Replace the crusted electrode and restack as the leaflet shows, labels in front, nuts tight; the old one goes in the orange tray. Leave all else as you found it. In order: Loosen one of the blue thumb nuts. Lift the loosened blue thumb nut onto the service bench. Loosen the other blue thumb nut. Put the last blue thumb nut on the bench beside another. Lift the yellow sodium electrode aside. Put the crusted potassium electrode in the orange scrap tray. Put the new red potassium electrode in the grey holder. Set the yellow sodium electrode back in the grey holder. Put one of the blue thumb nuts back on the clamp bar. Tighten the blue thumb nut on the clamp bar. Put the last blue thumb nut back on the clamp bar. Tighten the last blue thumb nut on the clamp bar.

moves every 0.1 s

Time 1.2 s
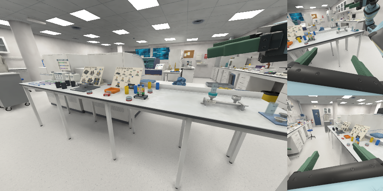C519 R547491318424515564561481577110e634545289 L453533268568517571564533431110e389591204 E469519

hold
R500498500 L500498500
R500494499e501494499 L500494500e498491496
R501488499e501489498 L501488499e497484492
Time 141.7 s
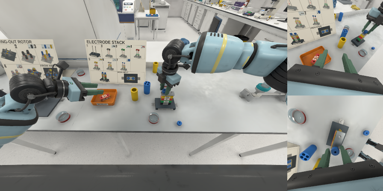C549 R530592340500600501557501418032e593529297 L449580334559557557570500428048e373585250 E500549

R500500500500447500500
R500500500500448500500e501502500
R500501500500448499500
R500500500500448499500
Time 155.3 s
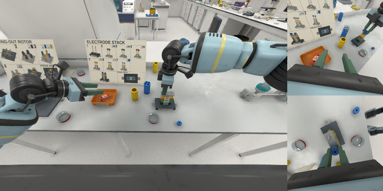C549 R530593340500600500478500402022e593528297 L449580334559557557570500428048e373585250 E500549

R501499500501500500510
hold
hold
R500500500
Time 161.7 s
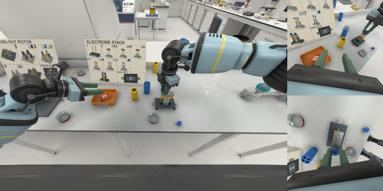C549 R530593340500600501540501408022e593529297 L449580334559557557570500428048e373585250 E500549

R499499501500502501510
hold
R500500500
hold
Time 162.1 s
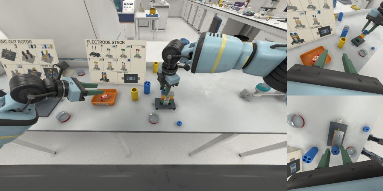C549 R530592340500600501539501408032e593529297 L449580334559557557570500428048e373585250 E500549

R501499500
R500493500
R500485500500498500508
R502479497500489500500
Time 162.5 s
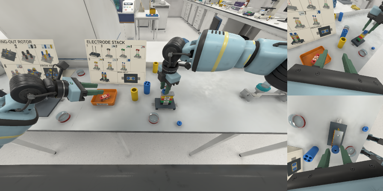C549 R530589340499600501540501408035e593527296 L449580334559557557570500428048e373585250 E500549

R504478493500478500500
R506484490500464500500
R508493488500454499500
R508500488500450499500
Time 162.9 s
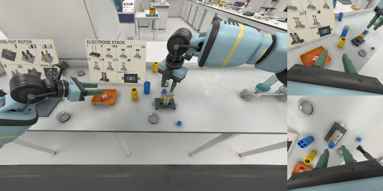C549 R532583336499600501579501438040e597526294 L449580334559557557570500428048e373585250 E500549

R508502487499449499500
R508501487499449500500e513502494
R508501487500449500500
R508502486500449500500
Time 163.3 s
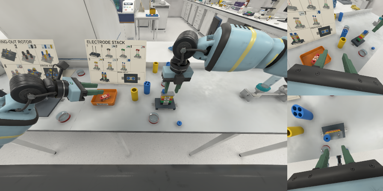C549 R536583331500600501599500511040e603527292 L449580334559557557570500428048e373585250 E500549

R508502486500449500500
R508501487500449500500
R508501487499449499500e509502495
R508502487499449499500e510501494
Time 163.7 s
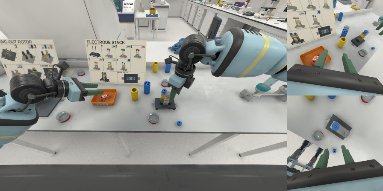C549 R539584325500600500564500577040e608530289 L449580334559557557570500428048e373585250 E500549

R507501487500449500500e512503493
R508501487500449501500e512506493
R508502487499449500500e512505493
R508502487499449500500e511505493
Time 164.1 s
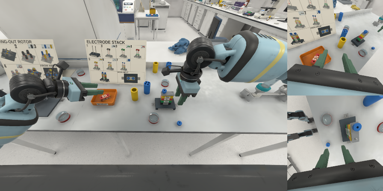C549 R543584319500600500492500600040e613531286 L449580334559557557570500428048e373585250 E500549

R508502487500449500500e510504493
R508503487500449500500e510505493
R508505487500449500500e509504493
R508508487500449500500
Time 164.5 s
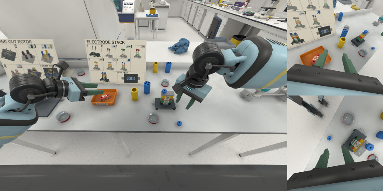C549 R546586313500600501425499566040e617533283 L449580334559557557570500428048e373585250 E500549

R508512487499449500500
R508521487499451500500
R507530488500456500500
R505538492500472500500e505516496
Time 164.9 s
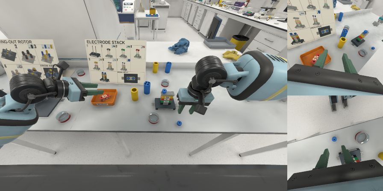C549 R550595308500600500400500500040e621539280 L449580334559557557570500428048e373585250 E500549

R502541497500489500500
R500534499500497500500
R499523500
R500511500
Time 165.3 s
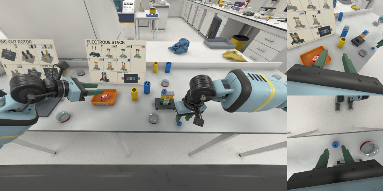C549 R550609307500600500401500489040e621546280 L449580334559557557570500428048e373585250 E500549

hold
hold
hold
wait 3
R500505500
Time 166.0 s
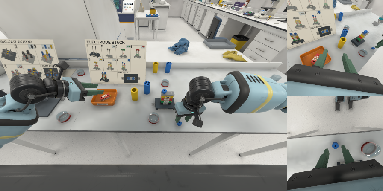C549 R550610307500600500401500489040e621546280 L449580334559557557570500428048e373585250 E500549

R499511500500499500500
R499517500
R500520500500499500500
R500518500
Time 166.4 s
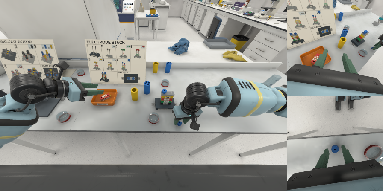C549 R550618307500600500401500488040e621549280 L449580334559557557570500428048e373585250 E500549

R500513500
R500507499
hold
hold
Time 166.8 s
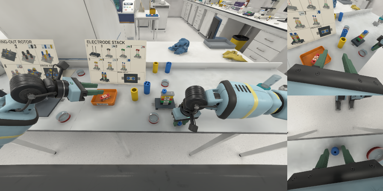C549 R550621307500600500401500488040e621551280 L449580334559557557570500428048e373585250 E500549

R500500500500499500460
hold
hold
hold
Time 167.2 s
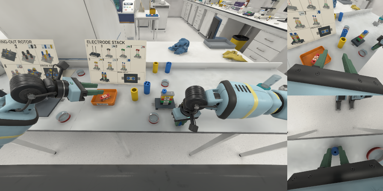C549 R550621307500600500401500487022e620551280 L449580334559557557570500428048e373585250 E500549

R500498501
R500493501
R500486500500499500500
R500476500500496500500
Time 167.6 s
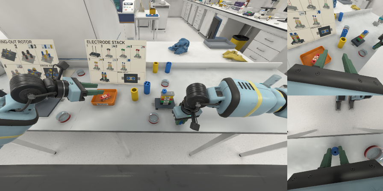C549 R550616307500600500401500486022e621550280 L449580334559557557570500428048e373585250 E500549

R500467500500494500500e504480499
R500459501500492500500
R500454501500490500500
R498453504500489500500
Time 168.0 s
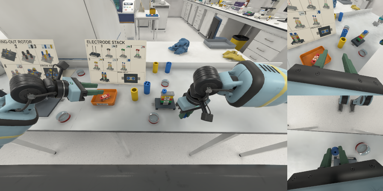C549 R550598307500600500404500473022e622541280 L449580334559557557570500428048e373585250 E500549

R497455510500488500500
R494462522500487500500
R491470533500487500500
R488483541500488499500e476489518
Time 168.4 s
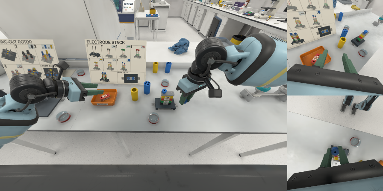C549 R547582318499600500411499455022e617534283 L449580334559557557570500428048e373585250 E500549

R487493544501489499500
R487499543502490500500
R489502539501491500500
R492502530501494500500
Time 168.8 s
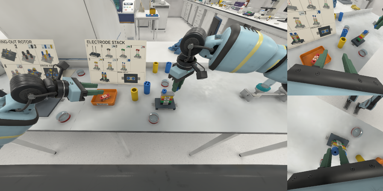C549 R542582335500600500418500442022e606533291 L449581334559557557570500428048e373585250 E500549

R495502521501496500500
R498501510
hold
hold
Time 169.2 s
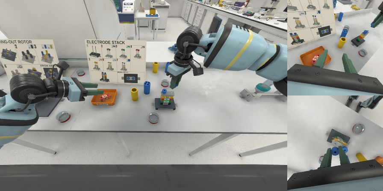C549 R541582339500600501420500440022e602533293 L449580334559557557570500428048e373585250 E500549

R500501500
hold
hold
hold
R500507500
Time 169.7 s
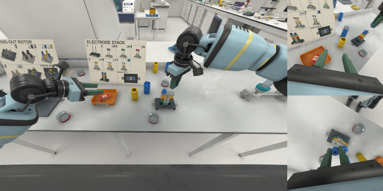C549 R541582339500600501420500440022e603534293 L449580334559557557570500428048e373585250 E500549

R500514501499500500500
R500517501
R500515501499500500500
R500513500
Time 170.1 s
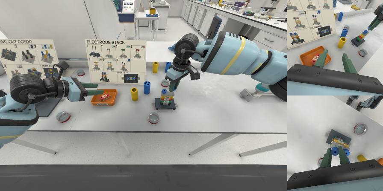C549 R541588340500600499420499440022e602537294 L449581334559557557570500428048e373585250 E500549

R500509500
R500504500
R500501500
hold
hold
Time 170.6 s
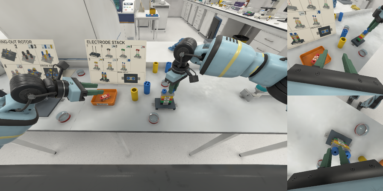C549 R541591340500600499420499440022e602538294 L449580334559557557570500428048e373585250 E500549

R500502500
R500505500500503500500
R500504500500521500500e500498500
R500503501500541500500e500497500
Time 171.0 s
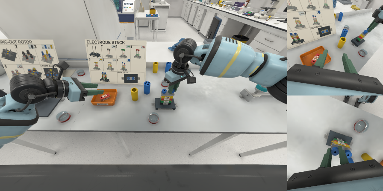C549 R541591340500600499409499459022e602538294 L449580334559557557570500428048e373585250 E500549

R500503501500551499500
R500503501500553499500
R500503501500553499500
R501503501500553499500
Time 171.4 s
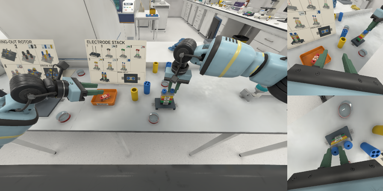C549 R541591340499600499406500535022e602537294 L449580334559557557570500428048e373585250 E500549

R501503501500552499500e500497500
R501503501500552499500
R501503501500553499500
R501503500500553499500
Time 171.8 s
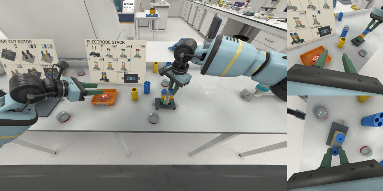C549 R541591340499600500458500591022e602536294 L449580334559557557570500428048e373585250 E500549

R501503500499553498500
R502503500499553499500e499496500
R502503500499553499500
R502503500499553499500
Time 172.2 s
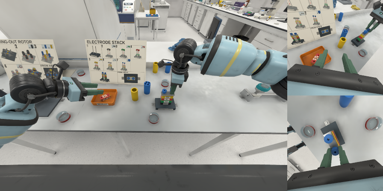C549 R541592340499600500535501594022e602535294 L449580334559557557570500428048e373585250 E500549

R502503500499553499500
R501502499499552499500
R501502499499553499500
R501502499499553499500e499496500
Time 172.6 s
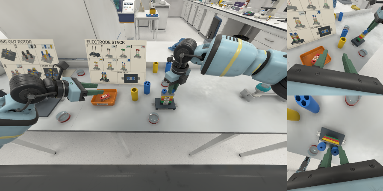C549 R541591340499600500591501541022e602535293 L449580334559557557570500428048e373585250 E500549

R501502499499553499500
R501502499499552499500
R501502499499552499500
R501502499499553499500e499496500
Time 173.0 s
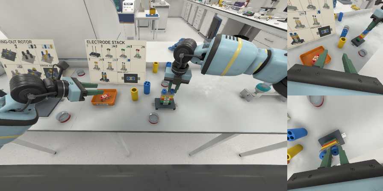C549 R541592340499600500594501465022e602534293 L449580334559557557570500428048e373585250 E500549

R501502499499553499500
R501502499499553499500
R500502499499553500500
R500502499499553500500
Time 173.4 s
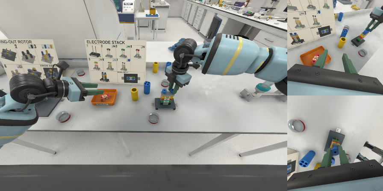C549 R541592340499600500541500409022e602532293 L449580334559557557570500428048e373585250 E500549

R500502499499552499500e498495500
R500502499499550499500
R500502500499538500500
R500502500499523500500
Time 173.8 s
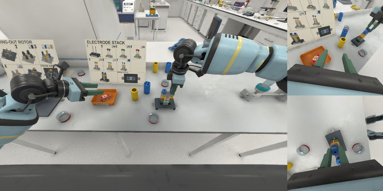C549 R541592340500600500479500402022e602531293 L449581334559557557570500428048e373585250 E500549

R500502500499511500500
hold
hold
R500502500499500500510
